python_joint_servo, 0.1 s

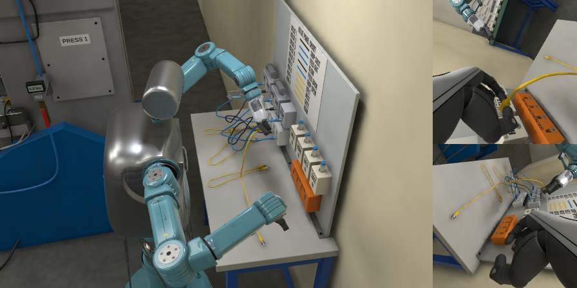R joints 113 91 -89 112 122 -68 -79, 427 -363 266, 50 0 -87, 0 100 0, 13, tips 17 28 106, 17 67 108, 6 44 75. L joints 124 36 -94 110 102 -51 -21, 467 32 321, 44 0 -90, 0 100 0, 2, tips 18 -35 106, 20 -58 108, 7 -46 62. Torso joints 317. Base. Camera 117 -1205 1245, 10 79 -61, 99 -14 -2
right.servo_j([1.978, 1.584, -1.562, 1.959, 2.136, -1.178, -1.387])
right.gripper.move(0.013)
right.move_thumb(0.017, 0.028, 0.106)
right.move_index(0.017, 0.067, 0.108)
right.move_middle(0.006, 0.044, 0.075)
left.servo_j([2.168, 0.631, -1.647, 1.925, 1.783, -0.893, -0.358])
left.gripper.move(0.002)
left.move_thumb(0.018, -0.035, 0.106)
left.move_index(0.020, -0.058, 0.108)
left.move_middle(0.007, -0.046, 0.062)
torso.move(0.317)
base.move(0.000, 0.000, 0.000)

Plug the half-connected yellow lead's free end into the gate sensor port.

right.servo_j([1.979, 1.586, -1.561, 1.961, 2.136, -1.179, -1.386])
right.gripper.move(0.012)
right.move_thumb(0.017, 0.028, 0.107)
right.move_index(0.017, 0.066, 0.108)
left.servo_j([2.163, 0.606, -1.657, 1.874, 1.797, -0.887, -0.395])
left.gripper.move(0.000)
left.move_thumb(0.019, -0.043, 0.103)
left.move_index(0.020, -0.050, 0.103)
base.move(-0.011, 0.003, 0.000)
